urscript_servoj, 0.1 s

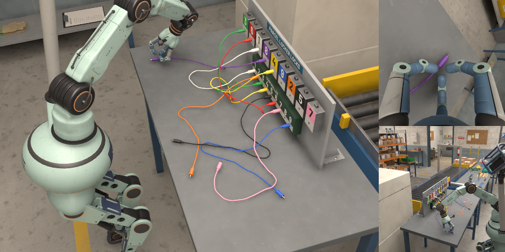R joints -34 43 77 21 75 -78, 341 376 872, -54 16 -83, -14 95 28, 17, tips 0 -17 132, 14 8 132, -14 8 132. Torso joints 218. Base. Camera 71 -1322 2088, 16 70 -70, 96 -28 -6
servoj([-0.5879, 0.7547, 1.3367, 0.3723, 1.3175, -1.3631])
rq_move(225)
set_thumb([0.000, -0.017, 0.132])
set_index([0.014, 0.008, 0.132])
set_middle([-0.014, 0.008, 0.132])
set_torso([0.218])
set_base([0.000, 0.000, 0.0000])

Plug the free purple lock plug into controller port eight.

servoj([-0.5931, 0.7590, 1.3656, 0.3771, 1.2840, -1.3714])
set_index([0.015, 0.009, 0.132])
set_middle([-0.014, 0.008, 0.133])
